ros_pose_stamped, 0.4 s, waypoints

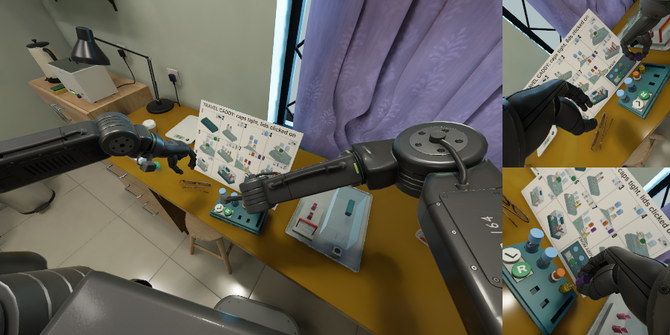R 430 85 865, 0 0 -100, 99 13 0, 9, tips 11 28 104, 20 48 105, 4 50 105, -8 36 47, -18 35 43. L 421 299 964, 0 0 -100, -87 49 0, 20, tips 12 -23 104, 20 -56 105, 6 -56 105, -9 -34 56, -18 -33 50. Base. Head 14 49. Camera 129 22 1370, 64 16 -75, 25 -97 0
right_pose: {position: {x: 0.4305, y: 0.0852, z: 0.8651}, orientation: {x: 0.659, y: 0.752, z: -0.001, w: 0.001}}
right_gripper: {position: 0.0087}
right_thumb: {thumb_x: 0.0110, thumb_y: 0.0276, thumb_z: 0.1043}
right_index: {index_x: 0.0205, index_y: 0.0475, index_z: 0.1054}
right_middle: {middle_x: 0.0043, middle_y: 0.0502, middle_z: 0.1046}
right_ring: {ring_x: -0.0082, ring_y: 0.0356, ring_z: 0.0468}
right_little: {little_x: -0.0184, little_y: 0.0353, little_z: 0.0425}
left_pose: {position: {x: 0.4214, y: 0.2987, z: 0.9641}, orientation: {x: 0.507, y: -0.862, z: 0.000, w: 0.001}}
left_gripper: {position: 0.0204}
left_thumb: {thumb_x: 0.0121, thumb_y: -0.0230, thumb_z: 0.1041}
left_index: {index_x: 0.0196, index_y: -0.0556, index_z: 0.1053}
left_middle: {middle_x: 0.0057, middle_y: -0.0565, middle_z: 0.1051}
left_ring: {ring_x: -0.0087, ring_y: -0.0340, ring_z: 0.0558}
left_little: {little_x: -0.0180, little_y: -0.0331, little_z: 0.0502}
base: {forward: 0.0000, left: 0.0000, turn_left: 0.000}
head: {pan: 0.251, tilt: 0.849}

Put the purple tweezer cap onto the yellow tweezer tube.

right_pose: {position: {x: 0.4303, y: 0.0878, z: 0.8468}, orientation: {x: 0.662, y: 0.749, z: 0.013, w: -0.002}}
right_gripper: {position: 0.0000}
right_thumb: {thumb_x: 0.0135, thumb_y: 0.0484, thumb_z: 0.0963}
right_index: {index_x: 0.0180, index_y: 0.0381, index_z: 0.1018}
right_middle: {middle_x: 0.0049, middle_y: 0.0406, middle_z: 0.1006}
right_ring: {ring_x: -0.0083, ring_y: 0.0353, ring_z: 0.0470}
right_little: {little_x: -0.0181, little_y: 0.0353, little_z: 0.0425}
left_pose: {position: {x: 0.4205, y: 0.2986, z: 0.9640}, orientation: {x: 0.507, y: -0.862, z: 0.001, w: 0.000}}
left_gripper: {position: 0.0205}
left_thumb: {thumb_x: 0.0116, thumb_y: -0.0227, thumb_z: 0.1041}
left_index: {index_x: 0.0195, index_y: -0.0548, index_z: 0.1053}
left_ring: {ring_x: -0.0088, ring_y: -0.0340, ring_z: 0.0554}
left_little: {little_x: -0.0174, little_y: -0.0327, little_z: 0.0498}
base: {forward: 0.0000, left: 0.0003, turn_left: 0.001}
head: {pan: 0.248, tilt: 0.848}
